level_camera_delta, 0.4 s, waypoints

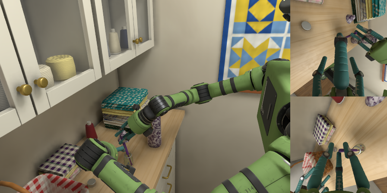R -129 501 700, -70 70 14, 54 39 74, 29. L -146 487 567, 4 68 73, 3 -73 68, 80. Camera 645, -2 41 91, 100 6 0

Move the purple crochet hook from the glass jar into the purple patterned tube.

R500500500500500500478 L500500500
